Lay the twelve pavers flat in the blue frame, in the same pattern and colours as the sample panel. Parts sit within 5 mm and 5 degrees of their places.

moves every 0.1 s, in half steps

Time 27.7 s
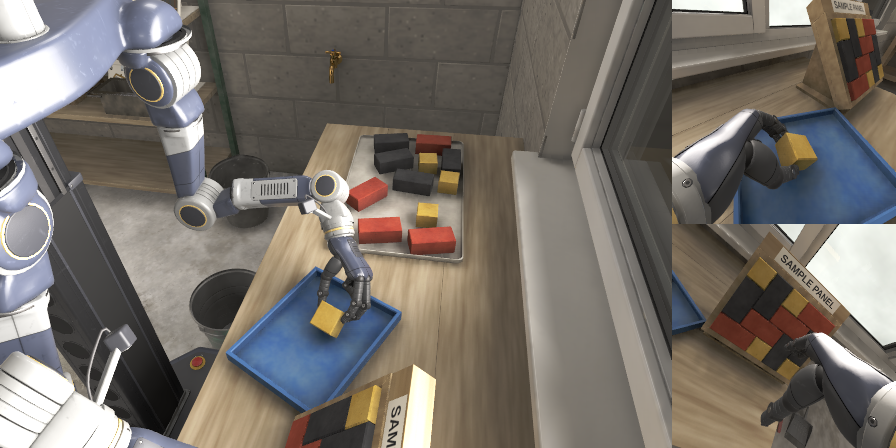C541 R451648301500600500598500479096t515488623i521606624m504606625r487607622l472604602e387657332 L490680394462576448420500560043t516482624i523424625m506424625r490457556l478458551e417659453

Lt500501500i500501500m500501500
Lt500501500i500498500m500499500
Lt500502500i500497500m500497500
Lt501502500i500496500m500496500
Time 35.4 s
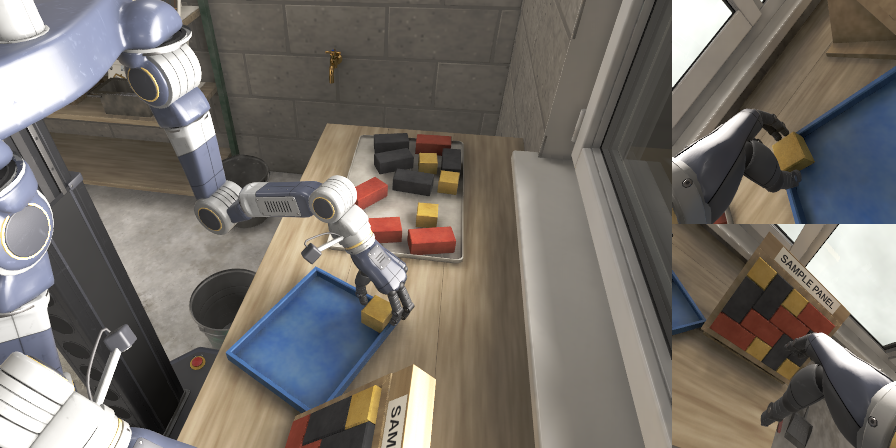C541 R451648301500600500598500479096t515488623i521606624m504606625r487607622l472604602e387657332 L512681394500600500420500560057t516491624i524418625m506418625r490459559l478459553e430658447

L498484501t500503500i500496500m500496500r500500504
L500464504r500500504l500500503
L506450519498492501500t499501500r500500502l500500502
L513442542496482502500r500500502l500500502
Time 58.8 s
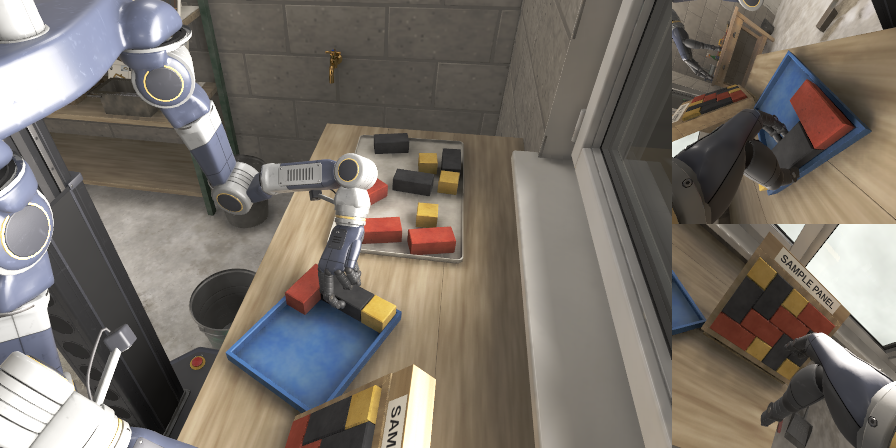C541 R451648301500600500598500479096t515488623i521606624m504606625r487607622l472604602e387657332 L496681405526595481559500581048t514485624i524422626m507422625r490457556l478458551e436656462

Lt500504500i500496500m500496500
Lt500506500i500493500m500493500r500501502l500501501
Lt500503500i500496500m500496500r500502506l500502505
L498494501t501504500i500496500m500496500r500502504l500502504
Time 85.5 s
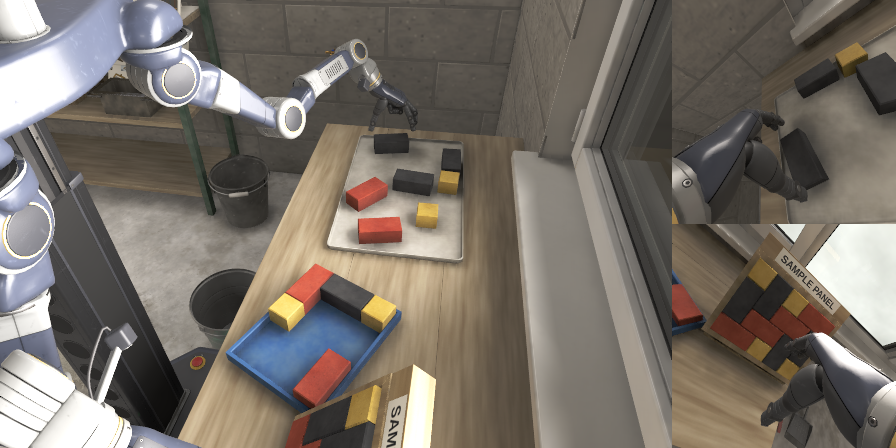C541 R451648301500600500598500479096t515488623i521606624m504606625r487607622l472604602e387657332 L531673552500600500400500499096t515512623i524394624m506394625r490460566l479461559e460631494

L498520496
L498530496
L497532499
L498528501
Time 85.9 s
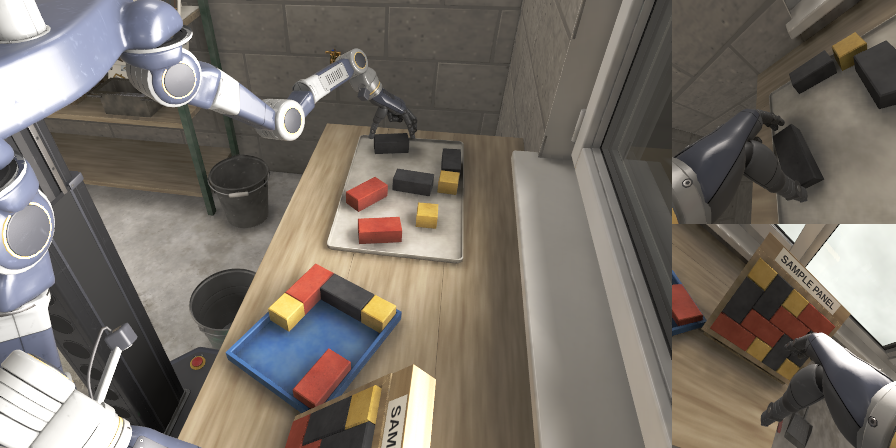C541 R451648301500600500598500479096t515488623i521606624m504606625r487607622l472604602e387657332 L531680551499600500400499499096t515512623i524394624m506394625r490460566l479461559e459632493

L497520499
L497510499
L497502499
hold
Lt500490502i500508502m500504500
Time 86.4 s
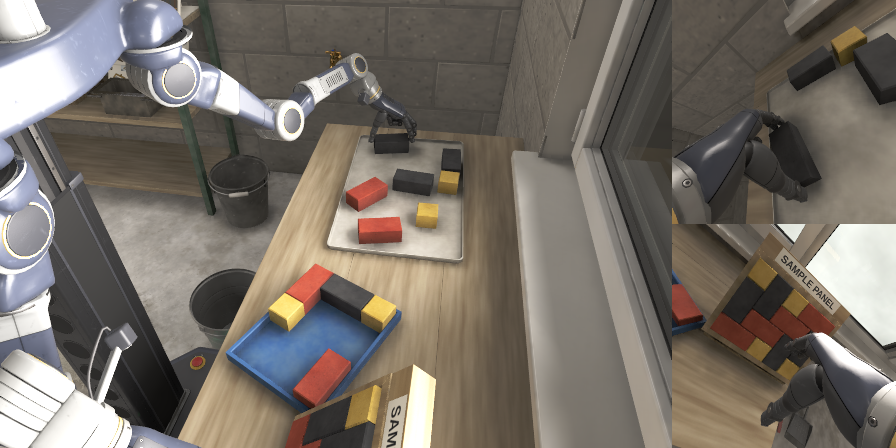C541 R451648301500600500598500479096t515488623i521606624m504606625r487607622l472604602e387657332 L531682551499600500400499499096t515512623i524394624m506394625r490460566l479461559e459632493

Li500510501m500512500
Lt500494501
Lt500488503i499506502m500502501
Lt501468503i499513503m500508501r500500498l500500498
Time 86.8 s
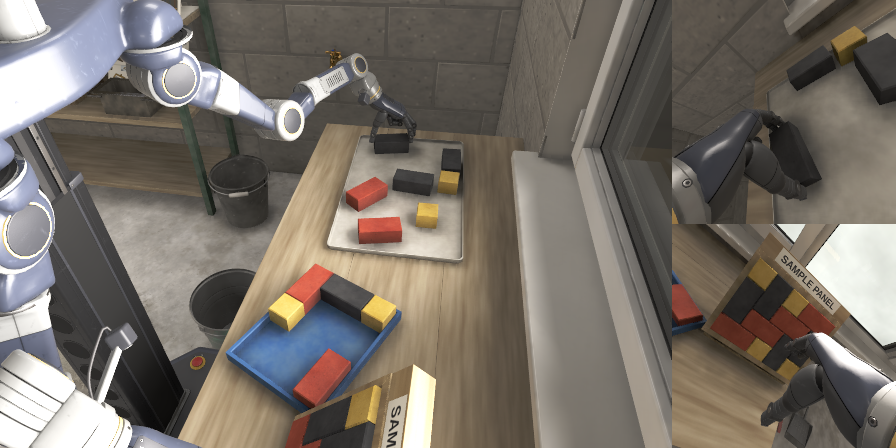C541 R451648301500600500598500479096t515488623i521606624m504606625r487607622l472604602e387657332 L531682551499600500400499499096t515510623i524399624m507399625r490460566l479461559e459632493

Lt502450500i498522504m500517501r500500497
Lt502448497i498526503m499522500l501500497
Li498528503m499523500r500500497
Lr500500497l501499497
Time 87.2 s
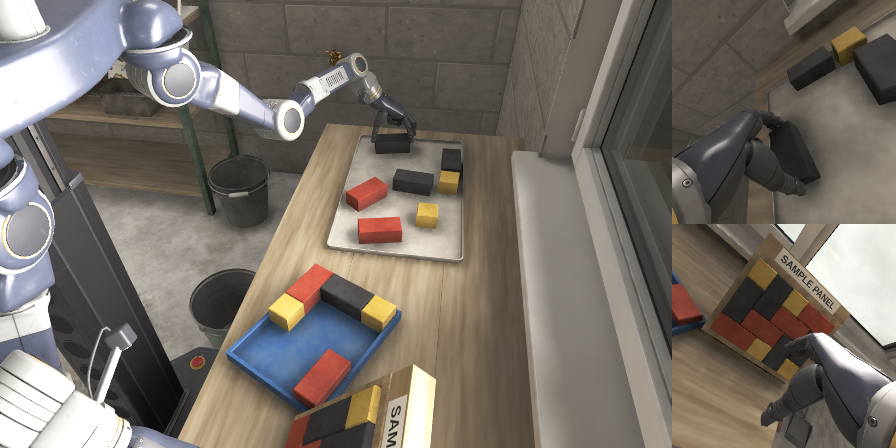C541 R451648301500600500598500479096t515488623i521606624m504606625r487607622l472604602e387657332 L531682551499600500400499499093t515506624i524397625m506397626r490460562l479461556e459632493

hold
Lr500500497l500500498
L497496499m500524499r500500497l500500498
L497478499
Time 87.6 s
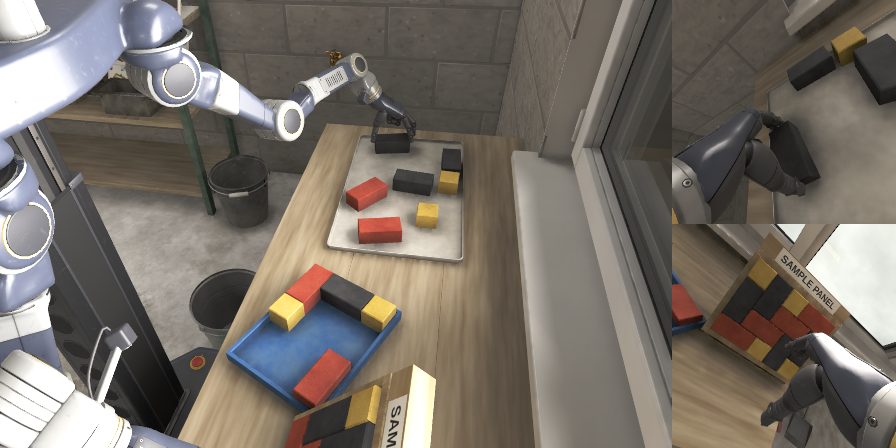C541 R451648301500600500598500479096t515488623i521606624m504606625r487607622l472604602e387657332 L530682551500600500400500499093t514506624i524397625m506397626r491460559l479460554e459632493

L499456496
L498430490501502497500t503451497r499499498l500499498
L493418473
L486430432500508500500
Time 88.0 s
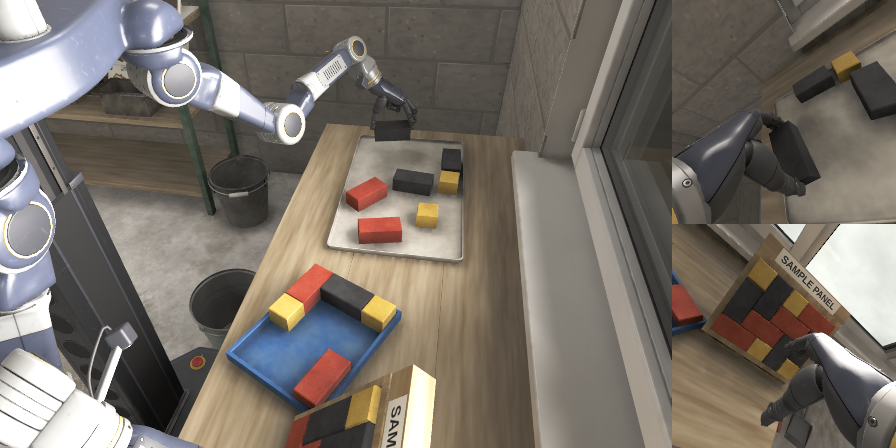C541 R451648301500600500598500479096t515488623i521606624m504606625r487607622l472604602e387657332 L530670549500600500400500500093t515506624i524397625m506398626r490459557l479459552e459633491

L478452397500512500500
L475472379498514501500r500498499l500499500
L473486375498514501500
L473494375498514501500
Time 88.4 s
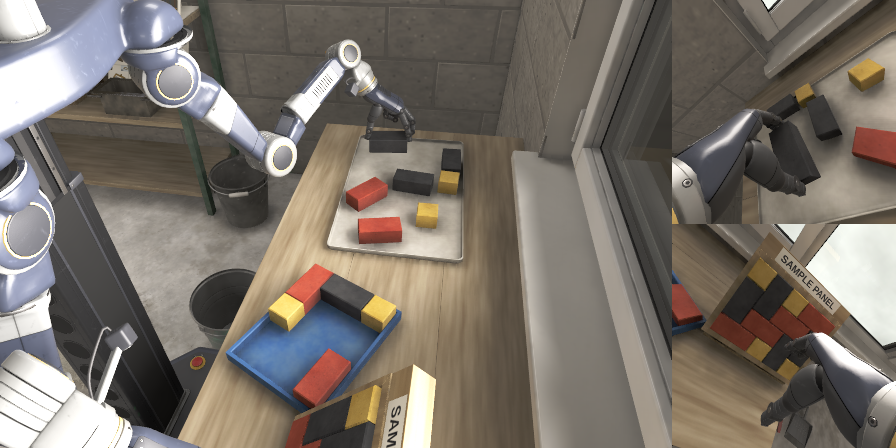C541 R451648301500600500598500479096t515488623i521606624m504606625r487607622l472604602e387657332 L525663524500600500400500509094t515506624i524397625m506397625r490458556l478458551e454645478

L472496373498514501500
L472496373500514500500
L473498375500516500500
L475498374498516501500
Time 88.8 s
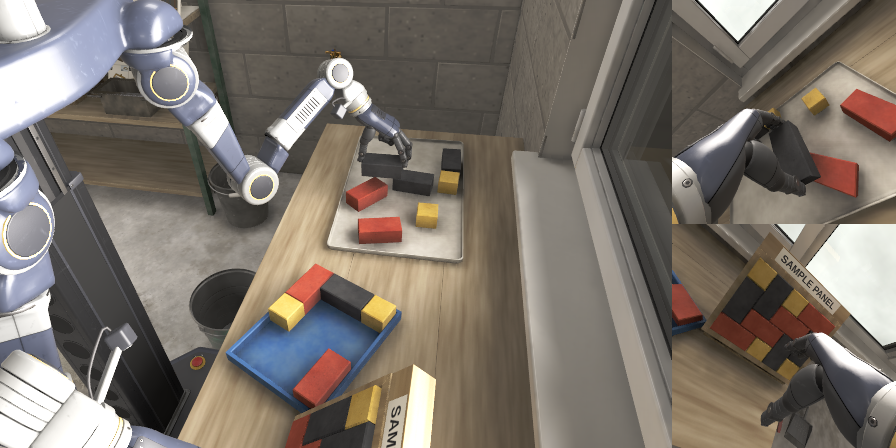C541 R451648301500600500598500479096t515488623i521606624m504606625r487607622l472604602e387657332 L519663492500600501402500522094t515506624i524397625m506397625r490458556l478458551e444653465

L475498374498514501500
L473498375498514501500
L474496377498514501500
L474496377498514501500
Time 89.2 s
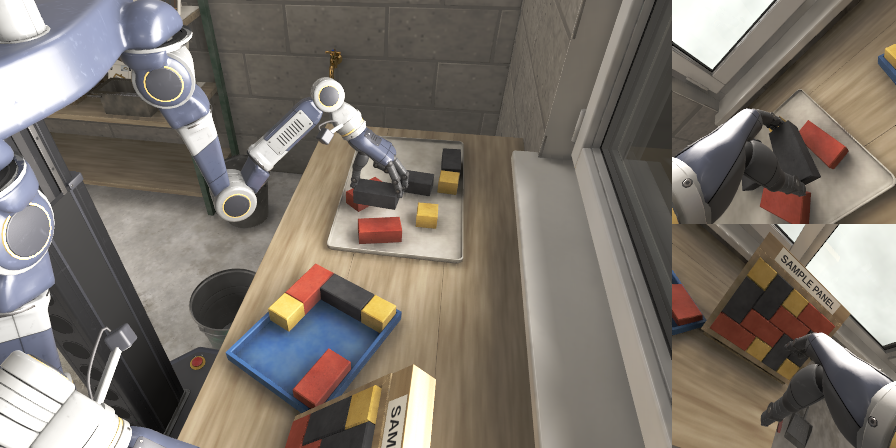C541 R451648301500600500598500479096t515488623i521606624m504606625r487607622l472604602e387657332 L514663468499600500405500531094t515506624i524397625m506397625r490458556l478458551e434658457

L474498377500514500500
L474498377500514500500
L474496377498512501500
L472496378498514501500
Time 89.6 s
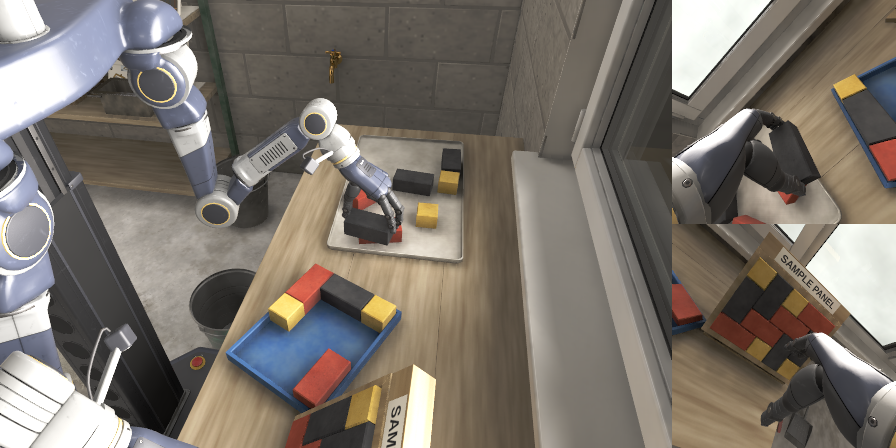C541 R451648301500600500598500479096t515488623i521606624m504606625r487607622l472604602e387657332 L508663436499600500409499542094t515506624i524397625m506397625r490458556l478458551e426659454

L473496379500514500500
L475498379500514500500
L475496379498514501500
L474498383498512501500
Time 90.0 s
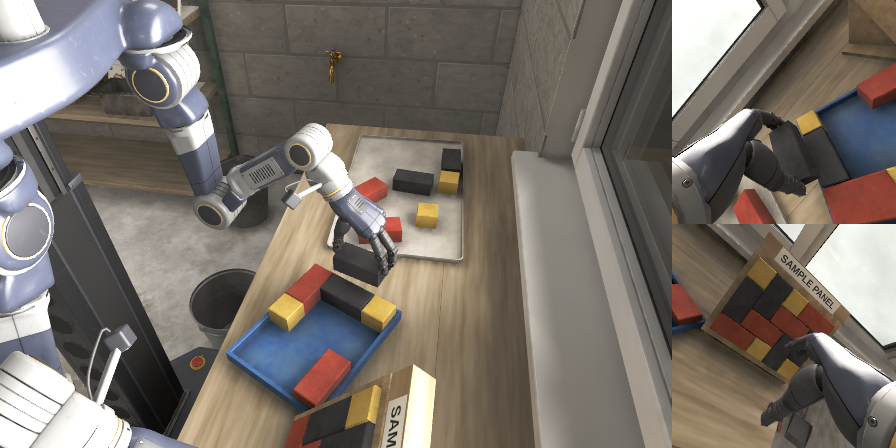C541 R451648301500600500598500479096t515488623i521606624m504606625r487607622l472604602e387657332 L503663412499600500414499550094t515506624i524397625m506397625r490458556l478458551e428659452

L475500391499512498500
L478504409499512498500
L484508429498508501500
L490514454498506501500
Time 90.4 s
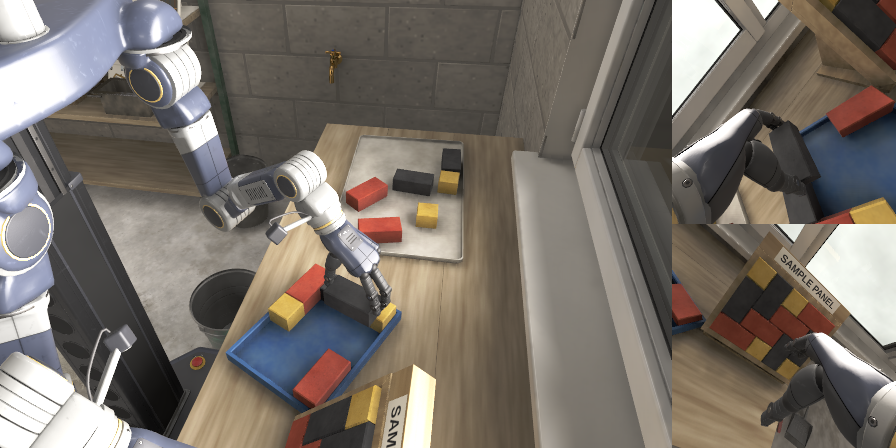C541 R451648301500600500598500479096t515488623i521606624m504606625r487607622l472604602e387657332 L499666389498600500418499558094t515506624i524397625m506397625r490458556l478458551e432658449

L495516478
L495510493
hold
L499496503
hold
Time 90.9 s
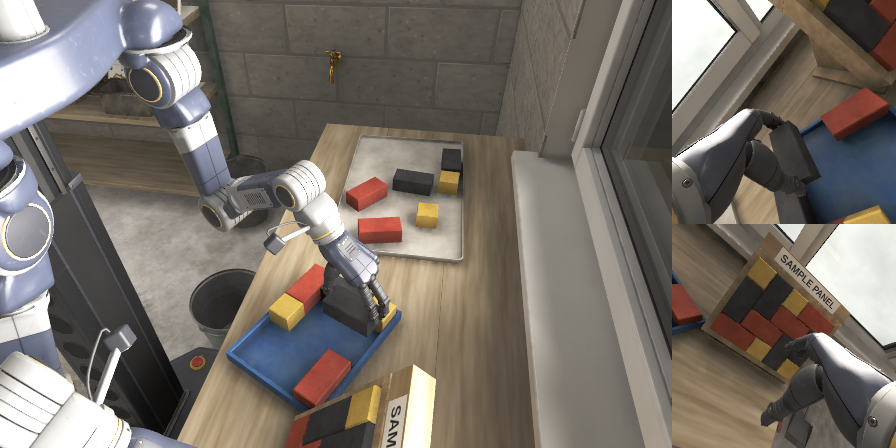C541 R451648301500600500598500479096t515488623i521606624m504606625r487607622l472604602e387657332 L498668388499600500419499558094t515506624i524397625m506398625r490458556l478458551e432658449

hold
hold
L500496504t502452497i499529502
hold
hold
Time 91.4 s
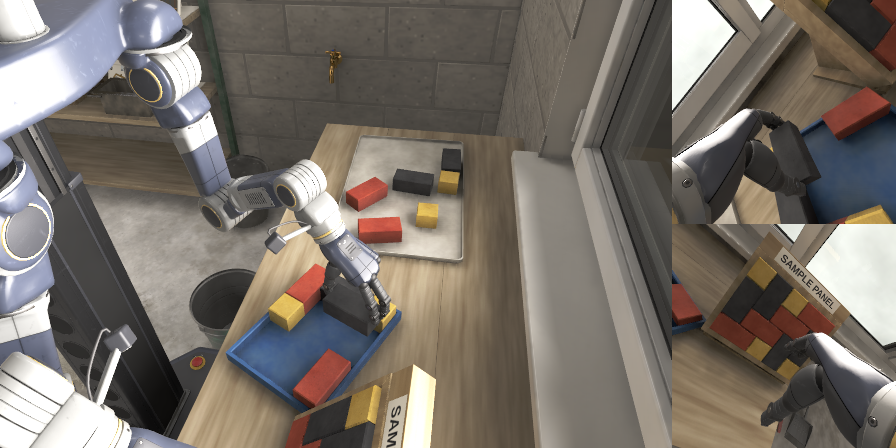C541 R451648301500600500598500479096t515488623i521606624m504606625r487607622l472604602e387657332 L499668388499600500419499558093t515506624i524398625m507398625r490458556l478458551e432658449

L497496503
hold
hold
L498502501
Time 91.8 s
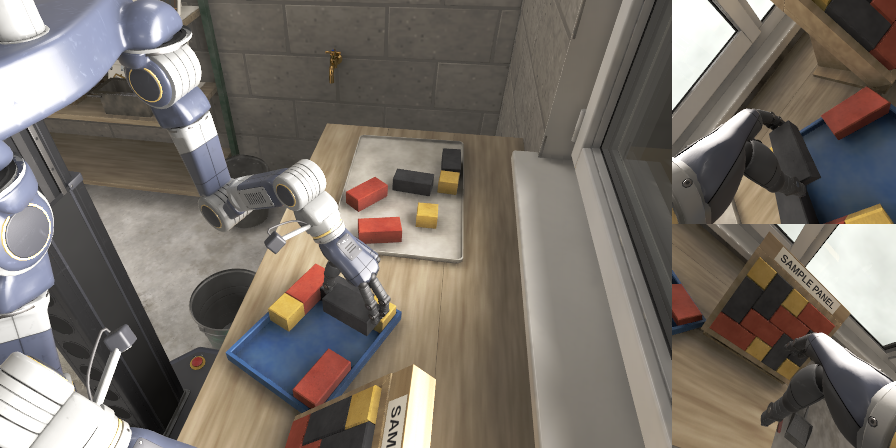C541 R451648301500600500598500479096t515488623i521606624m504606625r487607622l472604602e387657332 L499668388499600500419499558093t514507624i524398625m507398625r490458556l478458551e432658449

L498510501
L498514501
L499518503
L497522503
